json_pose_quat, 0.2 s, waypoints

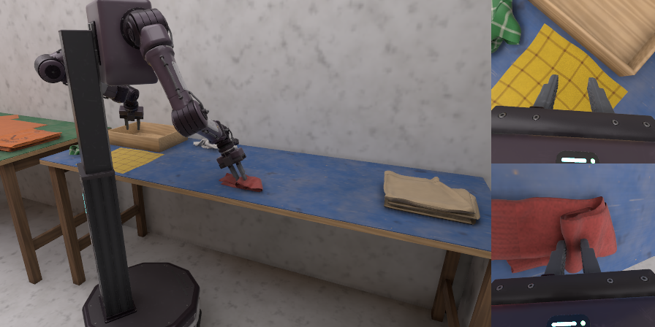R 417 -192 32, 30 -36 -89, 56 -68 47, 21. L 129 421 156, 8 46 -88, 94 -32 -8, 43. Base. Camera -232 -1310 576, 48 81 -35, 86 -51 0
{"right": {"position": [0.417, -0.192, 0.032], "rotation": [0.225, 0.914, 0.327, 0.081], "gripper": 0.021}, "left": {"position": [0.129, 0.421, 0.156], "rotation": [0.172, -0.794, -0.557, -0.170], "gripper": 0.043}, "base": [0.000, 0.000, 0.000]}

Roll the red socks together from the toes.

{"right": {"position": [0.417, -0.192, 0.033], "rotation": [0.223, 0.915, 0.328, 0.079], "gripper": 0.019}, "left": {"position": [0.129, 0.422, 0.156]}, "base": [0.000, 0.000, 0.001]}
